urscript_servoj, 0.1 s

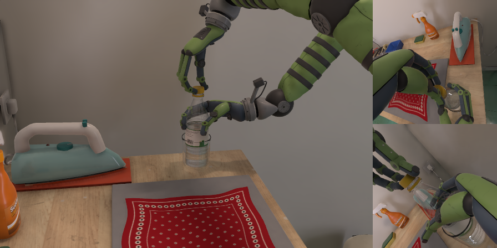R joints -14 56 1 98 -31 -42 78, 742 134 133, 17 95 -25, 98 -18 0, 56, tips 15 2 146, 23 72 143, 6 73 144. L joints -15 55 19 53 116 -96 -70, 752 101 234, -2 -7 -100, -24 -97 8, 27, tips 15 -22 147, 23 -64 143, 6 -64 144. Torso joints 492. Camera 187 957 543, 53 -76 -38, -81 -58 1
servoj([-0.2402, 0.9687, 0.0149, 1.7097, -0.5429, -0.7273, 1.3686]) # right
rq_move(134) # right
set_thumb([0.015, 0.002, 0.146]) # right
set_index([0.023, 0.072, 0.143]) # right
set_middle([0.006, 0.073, 0.144]) # right
servoj([-0.2680, 0.9512, 0.3236, 0.9296, 2.0305, -1.6778, -1.2298]) # left
rq_move(196) # left
set_thumb([0.015, -0.022, 0.147]) # left
set_index([0.023, -0.064, 0.143]) # left
set_middle([0.006, -0.064, 0.144]) # left
set_torso([0.492])

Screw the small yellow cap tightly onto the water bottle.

servoj([-0.1981, 0.9728, 0.0455, 1.6831, -0.6733, -0.7003, 1.4331]) # right
rq_move(166) # right
set_thumb([0.016, 0.013, 0.147]) # right
set_index([0.022, 0.062, 0.142]) # right
set_middle([0.005, 0.067, 0.142]) # right
servoj([-0.2311, 0.8908, 0.3580, 1.0524, 1.9897, -1.5513, -1.3547]) # left
rq_move(227) # left
set_thumb([0.016, -0.038, 0.147]) # left
set_index([0.022, -0.056, 0.140]) # left
set_middle([0.006, -0.057, 0.141]) # left
